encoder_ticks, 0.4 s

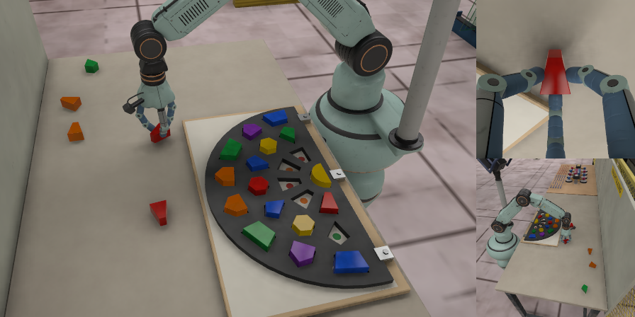R joints -4 35 84 0 56 84, 564 40 43, 0 0 -100, 18 -98 0, 27, tips 0 -22 146, 18 10 146, -18 10 146. Torso joints 308. Base. Camera 583 918 742, -19 -70 -69, -97 24 2
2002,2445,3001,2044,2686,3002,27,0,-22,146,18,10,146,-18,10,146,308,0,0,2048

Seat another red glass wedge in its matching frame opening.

2002,2429,2986,2044,2718,3002,8,0,-16,143,8,3,141,-9,6,142,308,0,0,2048
